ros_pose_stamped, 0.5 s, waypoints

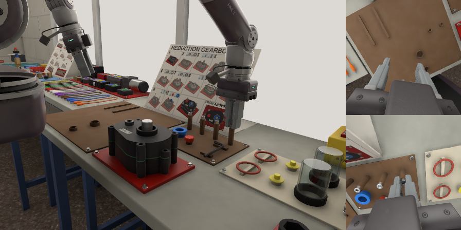R 573 -265 951, 0 -1 -100, 1 -100 1, 11. L 374 192 1052, 24 -17 -95, -59 -80 -1, 57. Base. Camera 13 -607 1168, 66 69 -30, 73 -69 3
right_pose: {position: {x: 0.5727, y: -0.2648, z: 0.9507}, orientation: {x: 1.000, y: 0.005, z: -0.001, w: 0.005}}
right_gripper: {position: 0.0114}
left_pose: {position: {x: 0.3744, y: 0.1921, z: 1.0523}, orientation: {x: 0.939, y: -0.309, z: 0.145, w: 0.044}}
left_gripper: {position: 0.0567}
base: {forward: 0.0000, left: 0.0000, turn_left: 0.000}

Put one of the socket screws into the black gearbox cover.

right_pose: {position: {x: 0.5694, y: -0.2650, z: 1.0089}, orientation: {x: 1.000, y: 0.005, z: 0.000, w: 0.005}}
right_gripper: {position: 0.0004}
base: {forward: 0.0001, left: 0.0001, turn_left: 0.000}
